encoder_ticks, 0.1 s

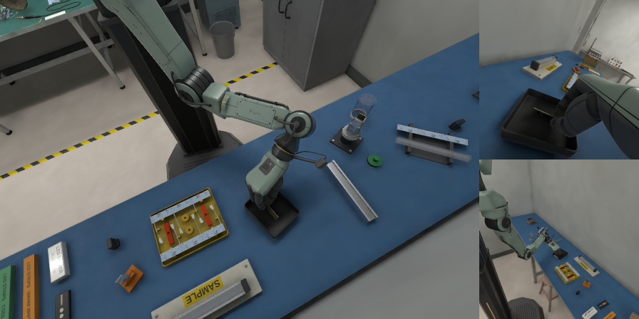R joints -48 19 78 -50 -105 111, 545 247 29, 28 -10 -95, 33 -92 20, 1, tips 20 40 149, 22 67 150, 8 54 77, -14 51 69. Torso joints 677. Camera 736 188 689, -48 2 -88, 22 97 -9
1505,2260,2934,1476,855,3312,1,20,40,149,22,67,150,8,54,77,-14,51,69,677

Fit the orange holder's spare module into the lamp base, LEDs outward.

1505,2260,2934,1476,855,3312,8,20,37,149,21,74,151,8,53,83,-14,48,77,677
